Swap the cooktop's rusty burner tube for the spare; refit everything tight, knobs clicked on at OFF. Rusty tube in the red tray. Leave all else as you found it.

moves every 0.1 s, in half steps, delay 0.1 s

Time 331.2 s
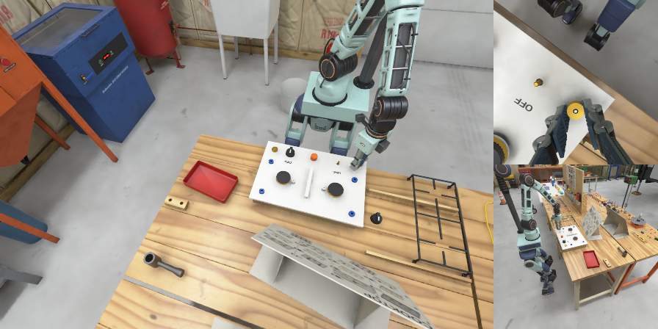C556 R594692377500600500582500557023e592557435

hold
R500500500500452500500
R500500502500404500500
R498500502500390500500
R498500502500388500500
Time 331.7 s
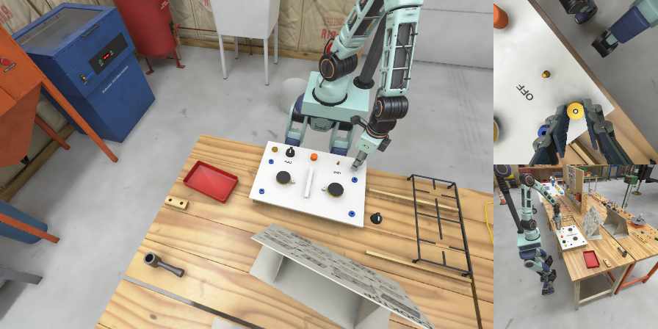C556 R594692377500600500558500582023e591557435

R498500500500388500500
R498500500502390498500
R498500500502388498500
R498500500500388500500
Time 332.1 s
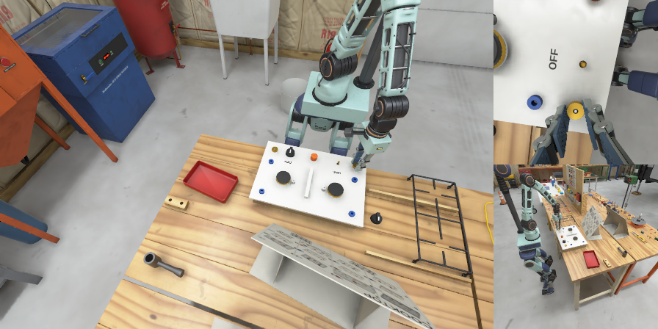C556 R594692377500600500477500597023e588557435

R498500500500390500500
R498500500500390500500
R498500500500392500500
R498500500500390500500
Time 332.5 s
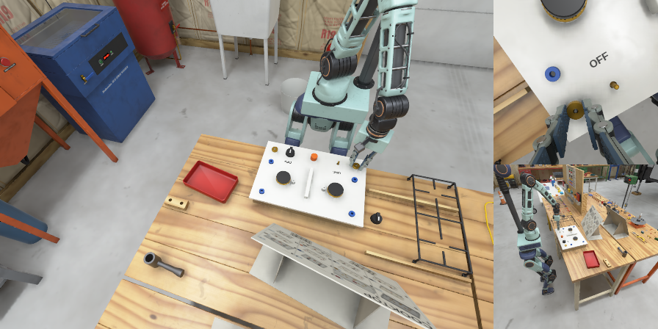C556 R594692377500600500412500547023e586556435

R498500500502388500500
R498500500502390498500
R498500500502390498500
R500500500500390500500
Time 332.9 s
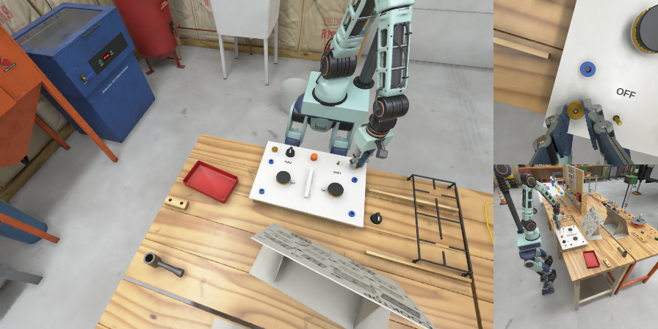C556 R594692377500600500410500455023e583556435

R500500500500388500500
R500500500500388498500
R500500500500388498500
R500500500502390500500
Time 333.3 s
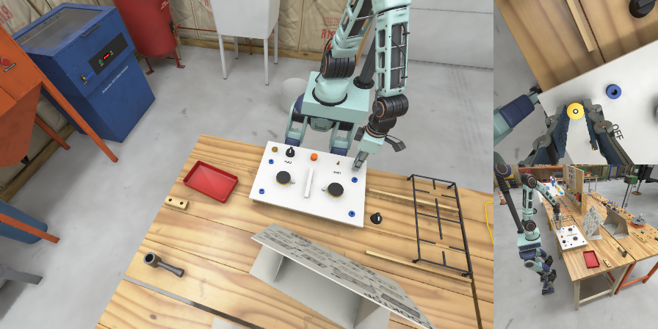C556 R594692377500600499464499407023e581556435

R500500500502388500500e496502498
R500500500502390498500
R500500500502390498500
R500500502500388500500
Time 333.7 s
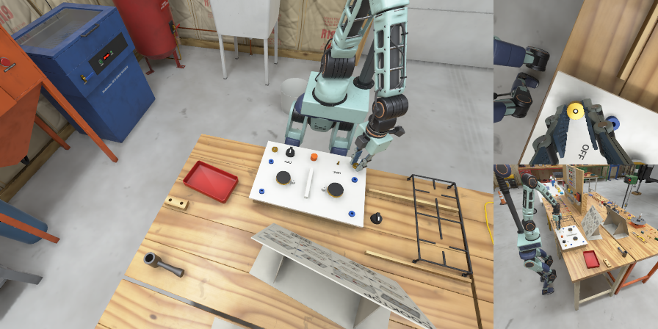C556 R594692377500600500546500411023e579557434

R500500502500388500500
R500500502502398500500
R500500502502436500500
R500502502502478500515
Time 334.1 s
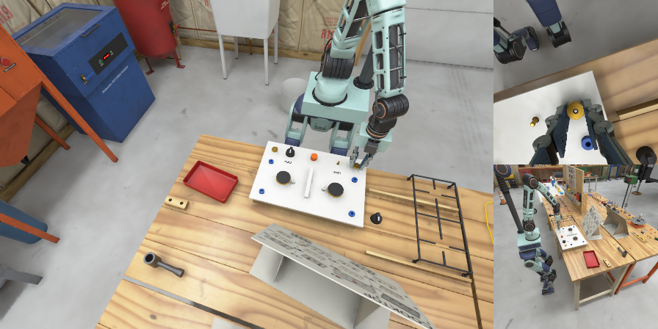C556 R594692377500600500598500479023e576557434

hold
R498500500500500500500
hold
R500500500500508500500
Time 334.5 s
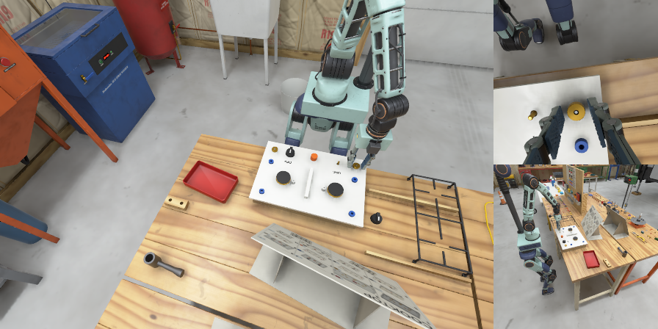C556 R594692377500600500599500483038e576557433

R500500500500548500500
R500500500500590500500
R502500500500606500500
R502500500500610500500
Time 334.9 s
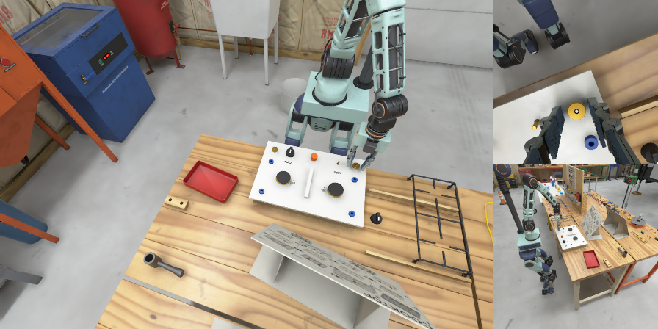C556 R594692377500600500587500450038e577557434

R500500498500610502500
R500500500500610502500
R500500500498610502500
R500498500498612502500
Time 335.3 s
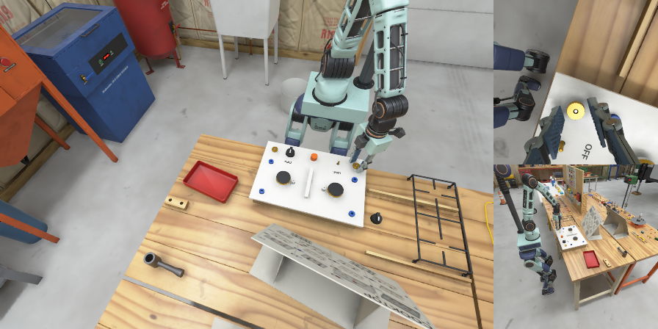C556 R594692377500600500521500402038e580557434

R500498500500612500500
R500500500500610500500
R500502500500612500500
R500500500500610500500
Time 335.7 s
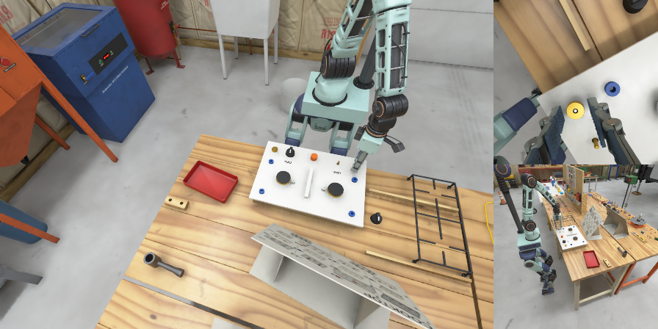C556 R594692377500600499440500420038e582556435

R500500500500610500500
R500500500500610502500
R500500500500612502500
R500500500500612500500
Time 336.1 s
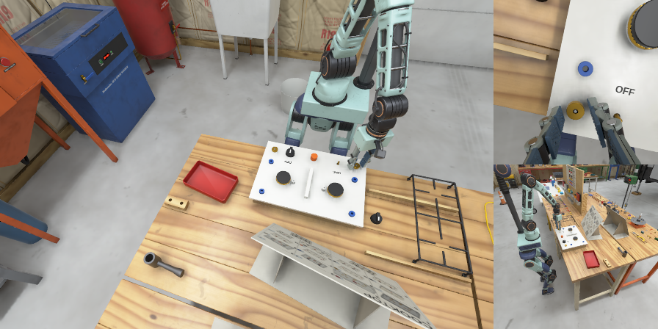C556 R594692377500600500400500491038e584557435

R500500500500612500500
R500500500500612500500
R500500500500610502500
R500500500500612502500e518500502
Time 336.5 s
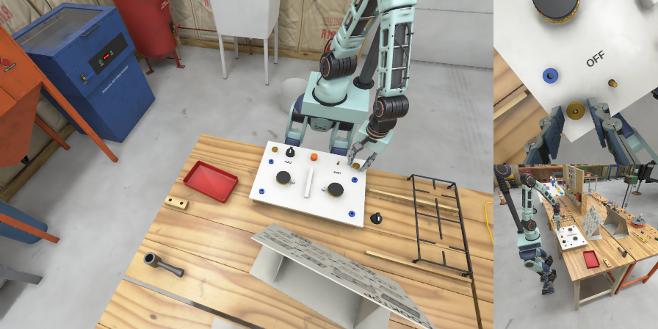C556 R594692377500600500427500569038e586557435

R500500500500610500500
R500500500500610500500
R498500500500610502500
R500500500500612502500
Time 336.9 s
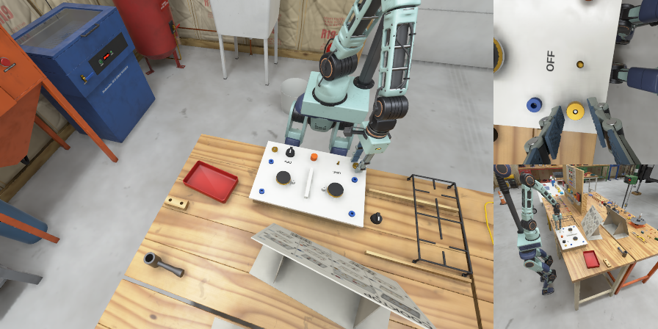C556 R594692377500600501503499600038e589557435

R502500500500610502500
R500500500500602500474
R500500500498564500500
R500500500500522500500
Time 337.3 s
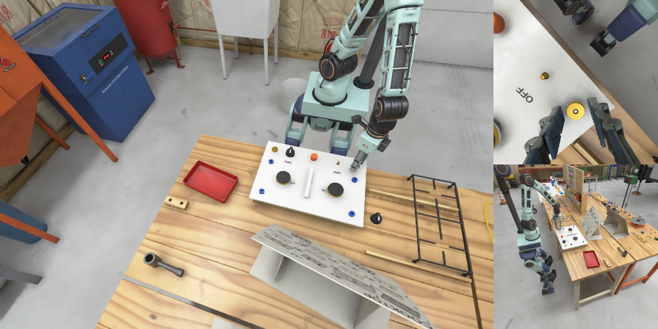C556 R594692377500600501576499565038e592557436

R500500500
hold
hold
hold
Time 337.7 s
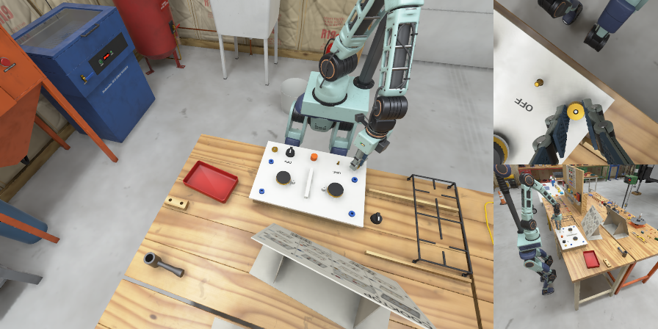C556 R594692377500600501582499557023e592557436

hold
R500500500500452500500
R500500500500406500500
R500500500500390500500
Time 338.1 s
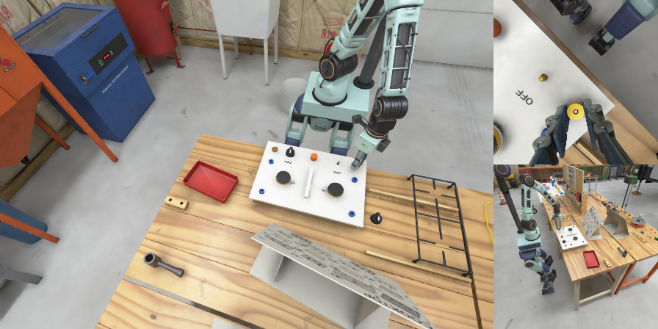C556 R594692377500600501565500576023e591557436

R500500500500388500500
R500500500500390498500
R500500500500388498500
R500500500500390498500
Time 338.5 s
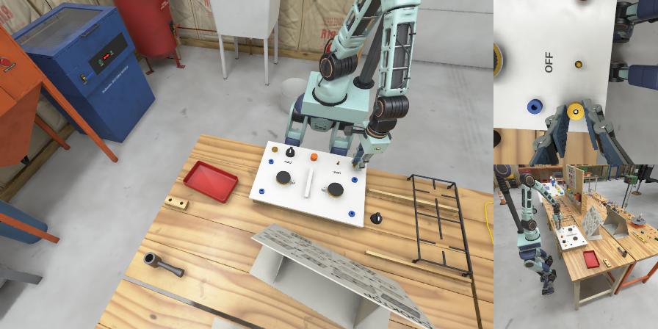C556 R594692377500600500487500599023e589557435

R500500500500388498500
R500500502500388500500
R500500502500390500500
R500500502502390498500
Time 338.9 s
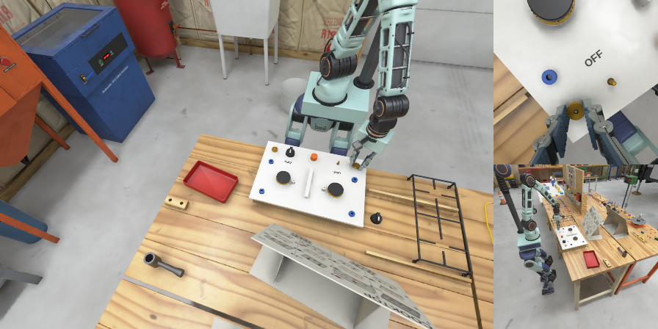C556 R594692377499600499417500556023e586556435

R500500502502388500500
R498500502502388500500
R498500502502388498500
R498500502502388500500
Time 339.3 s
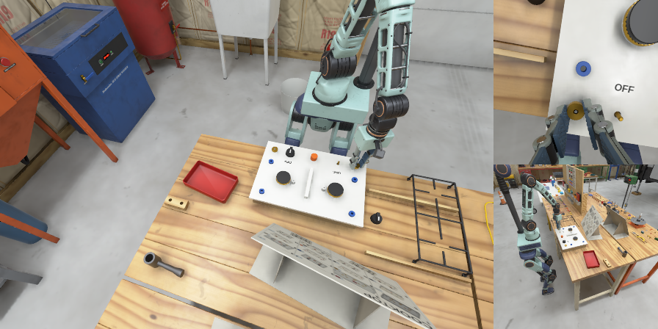C556 R594692377500600499403500475023e584556435

R498500502500390500500
R498500502502390498500
R498500502502390500500
R498500502502390500500
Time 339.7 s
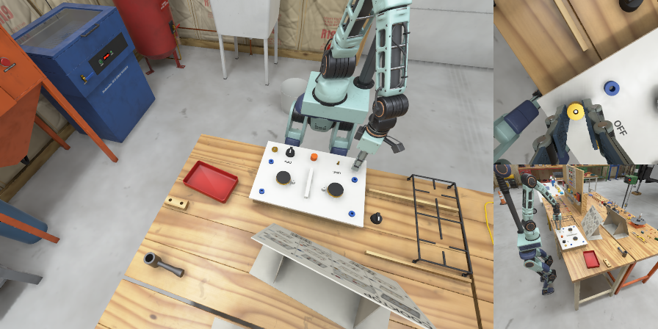C556 R594692377500600499464499407023e581556435

R498500502502388500500
R498500502502388500500
R498500500502390500500
R498500500502390500500
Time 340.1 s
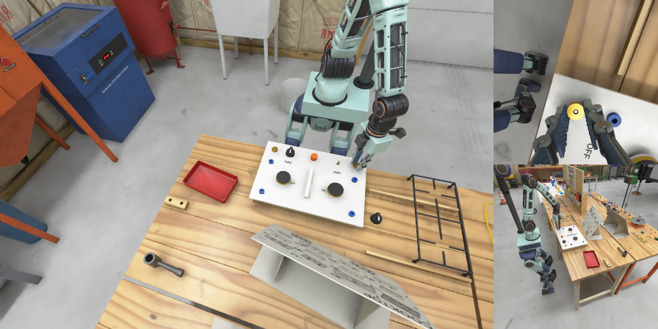C556 R594692377500600499536499407023e579556434

R498500500502388498500
R498500500502390500500e494500497
R498500500500396500500
R498500500500436500500
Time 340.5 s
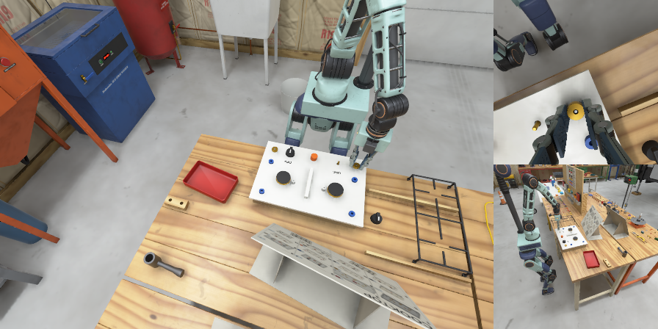C556 R594692377500600500594500465023e577557434

R498500500500478500515
hold
hold
hold
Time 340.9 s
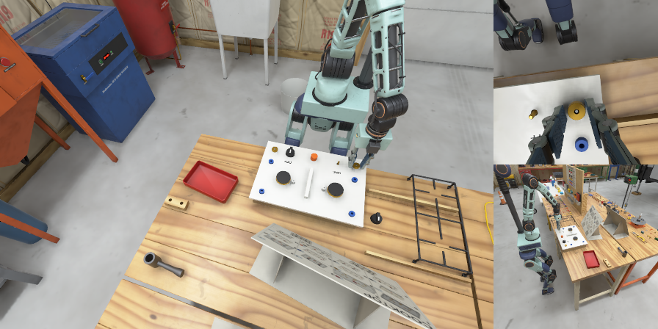C556 R594692377500600500599500483037e576557434

R502500500500508500500
R500500500500548500500
R500500500500590500500
R502500500500608502500
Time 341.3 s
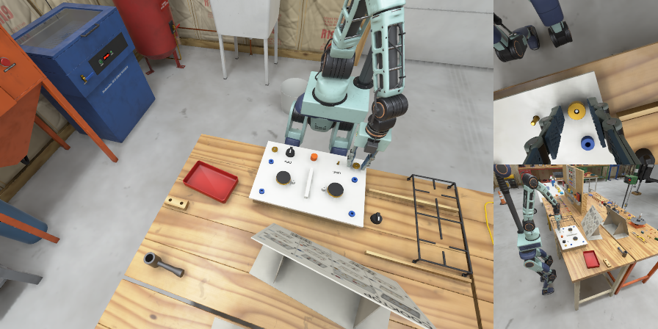C556 R594692377501600500591499459038e577557434

R500500500500612502500
R500500500500612500500
R500500500500612500500
R500498500500612502500
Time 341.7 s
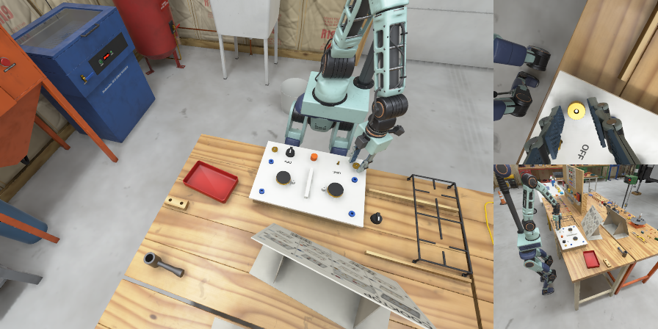C556 R594692377501600500530500405038e579557434

R500498498500614502500
R500500500500610500500
R500502500500612500500
R500500500500614502500
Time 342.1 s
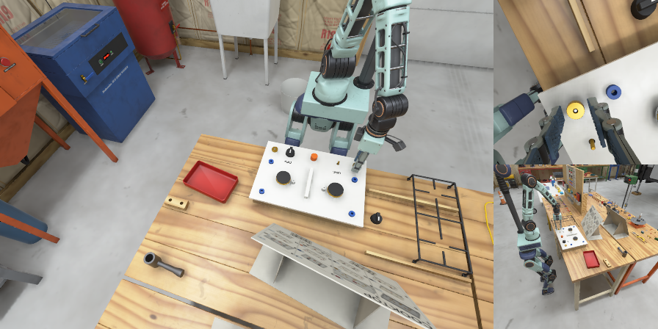C556 R594692377500600500447500415038e581556435

R500500500500612502500
R500500500500614502500
R500500500500612500500
R500500500498612500500
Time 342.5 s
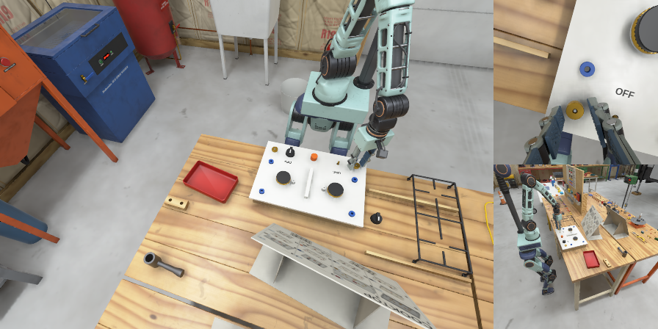C556 R594692377500600500401500485038e584556435

R500500500500612502500
R502500500500612500500
R500500500500614500500
R500500502500614502500
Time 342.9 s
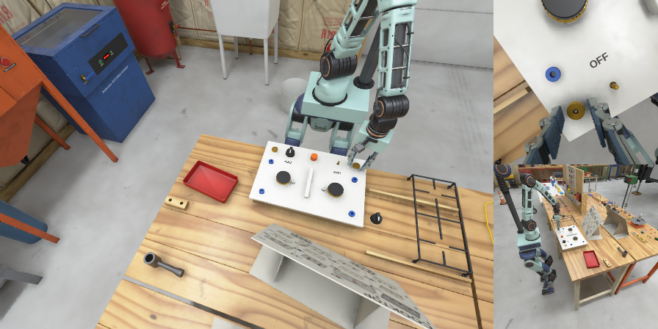C556 R594692377500600500431500572038e586556435

R500500500500612502500
R500500500500612500500e518500502
R500500500500606500474
R502500500500566502500
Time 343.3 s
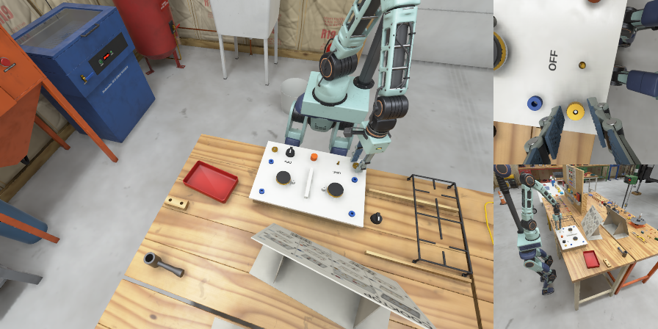C556 R594692377500600501499499600038e588557435

hold
R498500500500502500500
hold
hold
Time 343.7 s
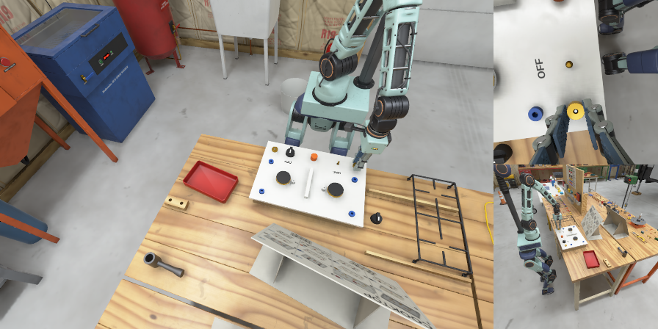C556 R594692377500600501517499598023e590557435

hold
hold
R500500502500454500500
R500500502500408500500
R498500500500394498500
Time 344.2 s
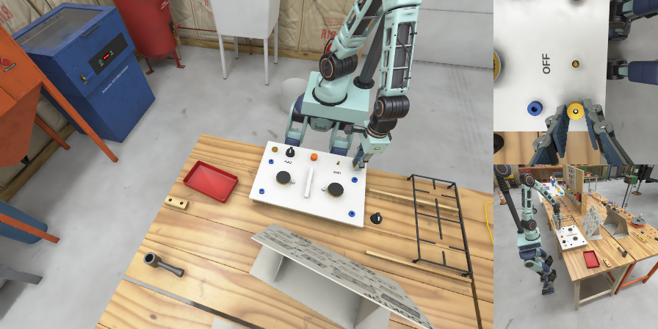C556 R594692377499600500493500600023e589557435

R498500500500394498500
R498500500500394500500
R498498500500394500500
R498498500500392498500
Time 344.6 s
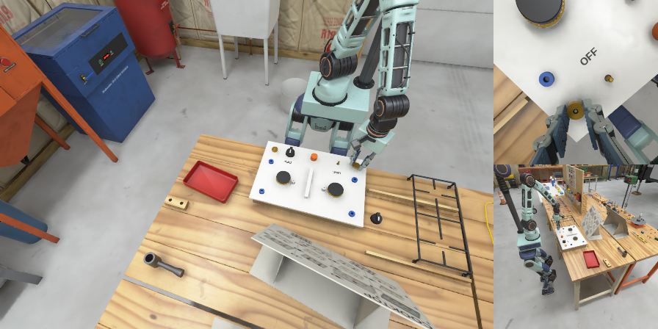C556 R594692377499600500423500564023e587556435

R498498500500390498500
R498498500500392500500
R498498500500392500500
R498498500500392500500
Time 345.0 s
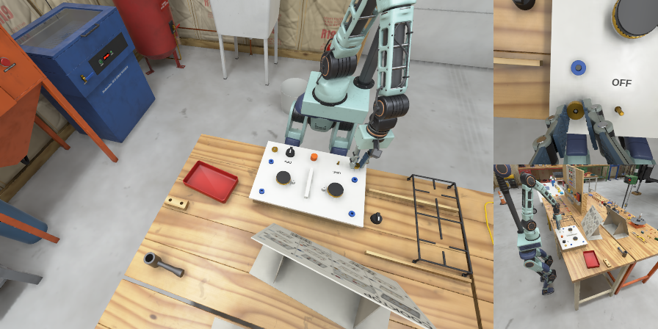C556 R594692377500600499401500486023e585556435

R498498500500394500500
R498498500502392498500
R498498500502390498500
R498498500500392500500
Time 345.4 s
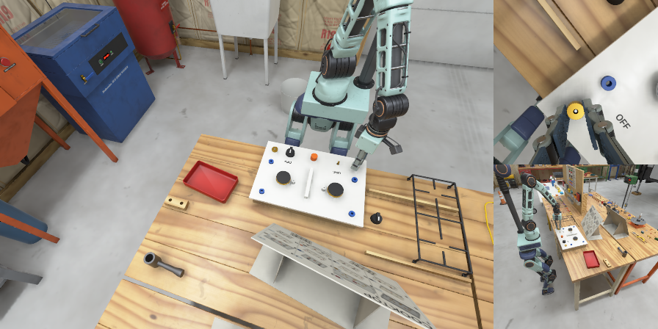C556 R594692377500600500443500418023e582556435

R498498500500394500500
R498498500502394500500
R498498500500390500500
R498498500500392498500
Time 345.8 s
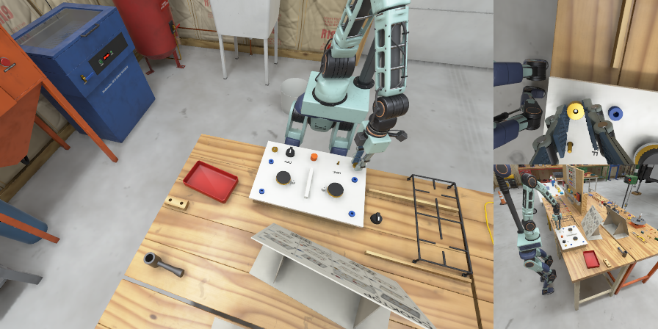C556 R594692377500600500521499402023e580556435

R500498500502400500500
R500500500500438500500
R500500500500478500500
R500496502
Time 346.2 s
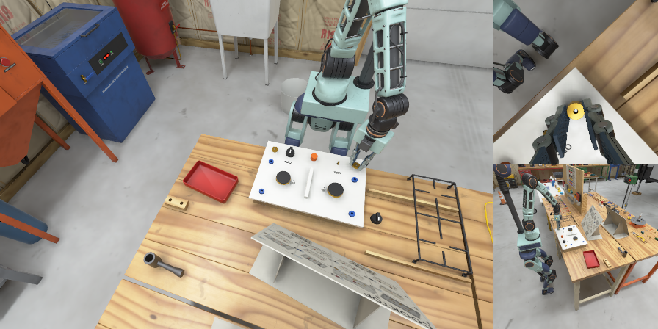C556 R594691377501600500572499430023e578556434

R500494500
hold
hold
hold
R500494500
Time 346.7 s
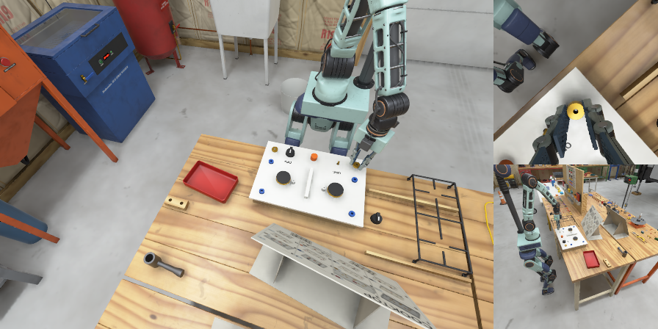C556 R594691377500600500572500430023e578556435

R500486500
R500474500
R500464500500504500507
R505460492500530500500
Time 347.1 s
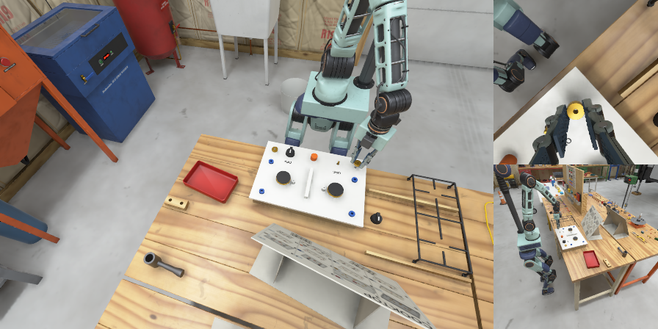C556 R594686377500600500571500430023e578555437

R510464481500560500500
R517478463500580500500
R525492448500586500500
R529498438500588502500
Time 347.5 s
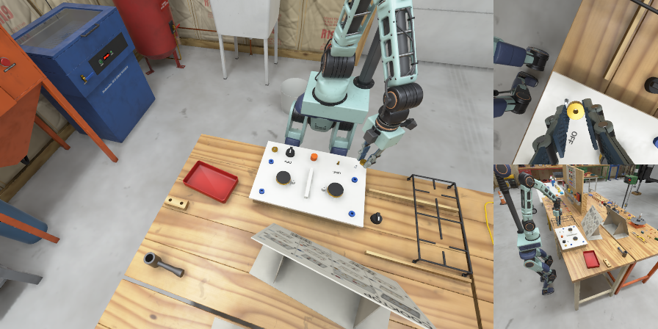C556 R598680369501600500523500403024e580556437

R532500436500588502500
R531500438498590500500
R531500438498590500500
R532502436498590500500e530522456
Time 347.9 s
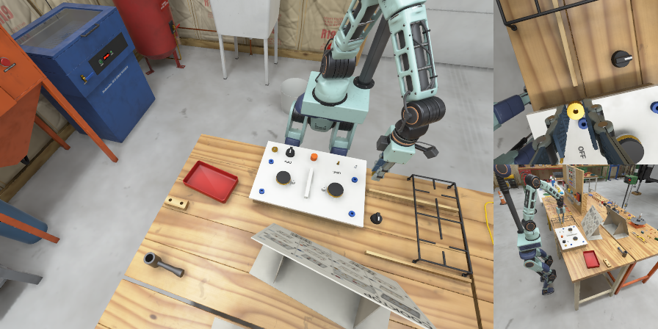C556 R604680357500600500465500406024e582559428

R529506440498590500500
R524514450498590502500
R517524461498590502500
R512540475498590500500
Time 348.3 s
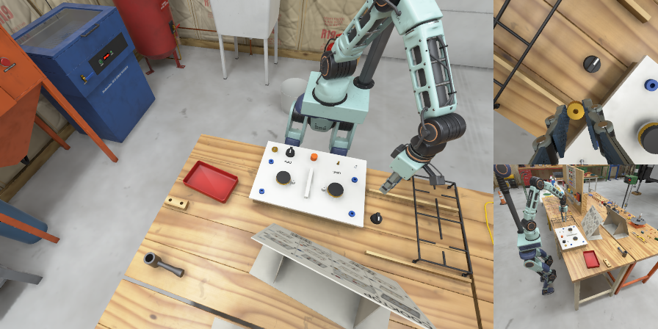C556 R609682345500600501414500450024e588564418

R507552487498590500500
R503562494498590500500
R502566498498580500500
R500570502498550502500
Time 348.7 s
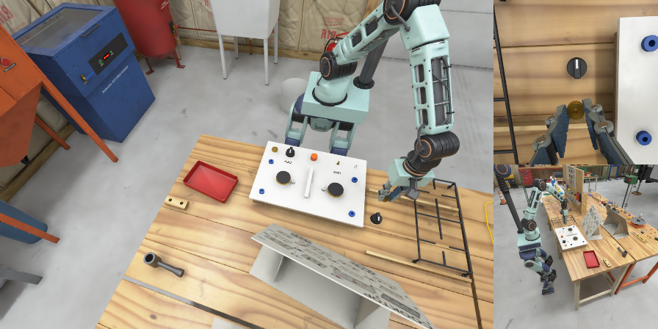C556 R611695343500600500401500515024e594569411

R498566502
R500546500
R500526500
R500510500
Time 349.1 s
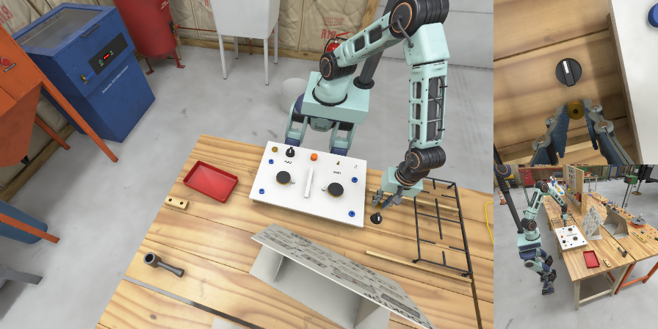C556 R611707343499600500404499529024e598575405

hold
hold
R500502500
R500500500500500500516
hold
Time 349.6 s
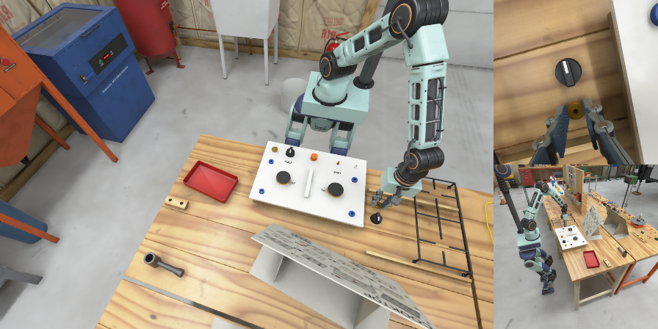C556 R611707343499600500404500529024e598575404

hold
hold
R500496500
R500478500
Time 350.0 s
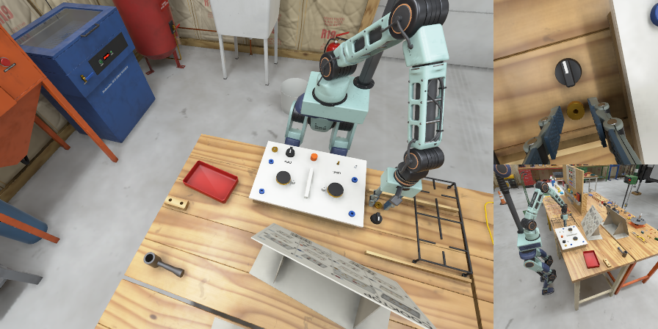C556 R611707343499600500404499529040e598575404

R500454500500498500532
R500428500500488500500
R498414500500474500500
R484416503500466500500
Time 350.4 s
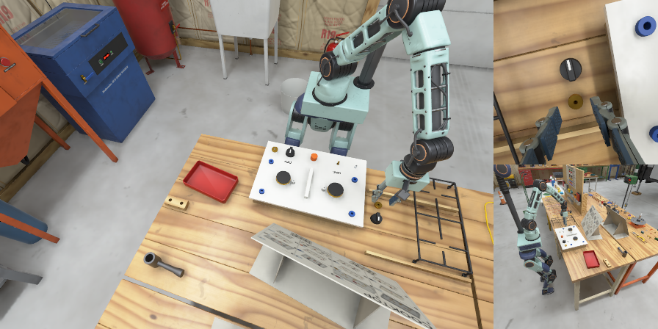C556 R611695343499600499403500523052e596571409

R463430507502464500500
R435458512502466498500
R410482514502466498500
R398496517502464500500
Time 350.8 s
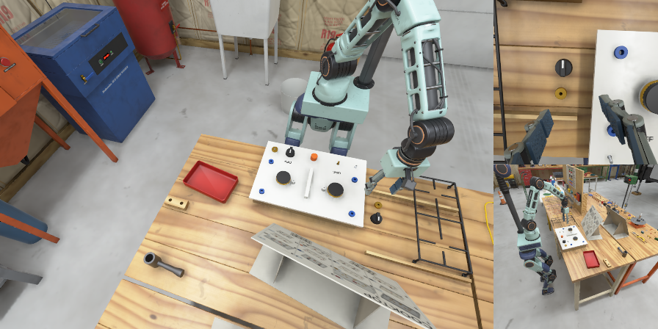C556 R600682345500600499400500496072e589565417

R398500519502466500500
R402500520500468500500
R404500518500468500500
R427500512500476502500
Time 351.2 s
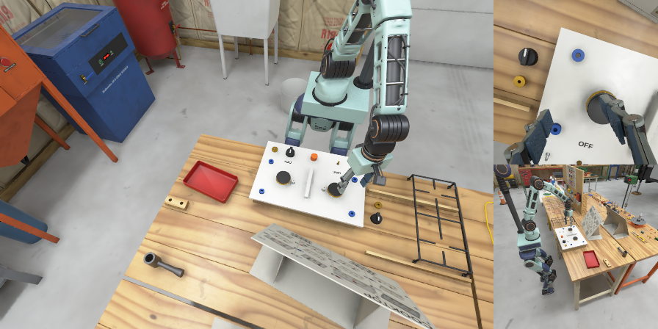C556 R578682349501600499404500471072e580562421

R453502508502484502500
R478500504
R492500501500498500500
hold
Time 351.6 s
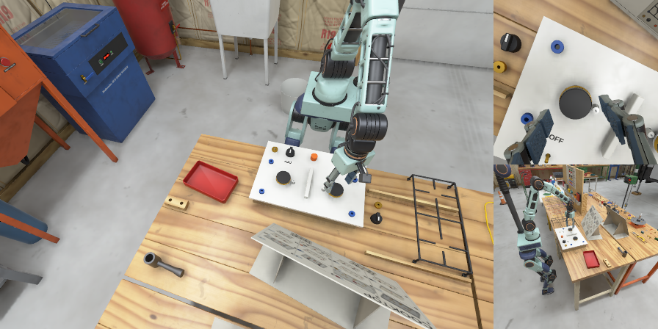C556 R569682350500600500408500461072e576561422

hold
R502516498
R504532498
R504540498
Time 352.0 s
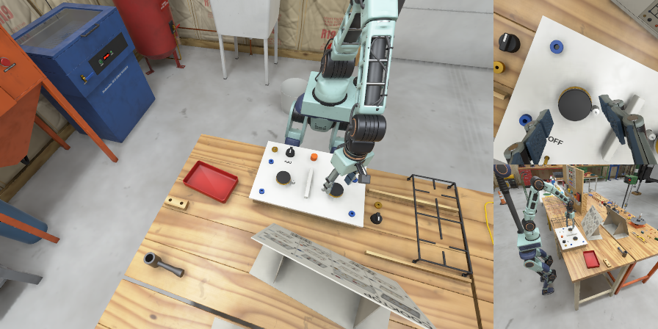C556 R569685350500600500408500461072e576562422

R502538498500500502500
R500530502
R500520502
R500510500
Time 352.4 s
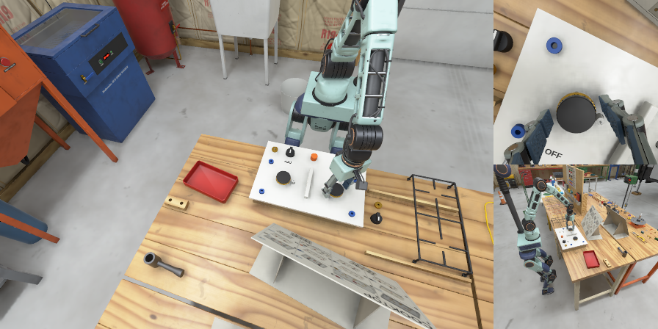C556 R569692350499600500408500461072e576564417

hold
hold
R500498500500500500475
hold
hold
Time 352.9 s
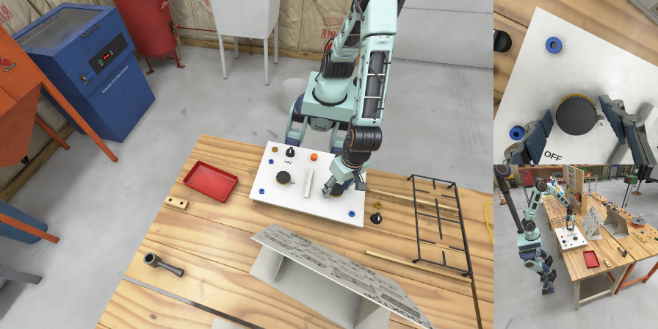C556 R569693350499600500408499461072e576565416

hold
hold
hold
hold
